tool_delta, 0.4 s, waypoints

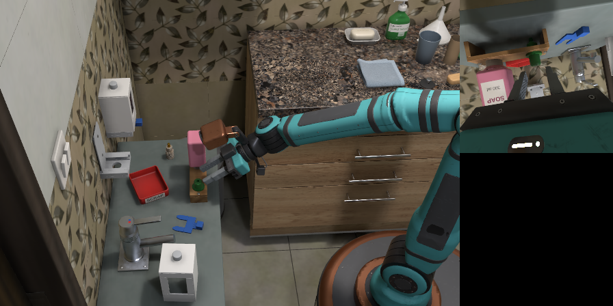R -72 1117 1004, -84 51 -19, 23 0 -97, 38. Camera 1202, 0 72 70, 100 0 0

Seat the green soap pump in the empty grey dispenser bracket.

R507500528500503500500
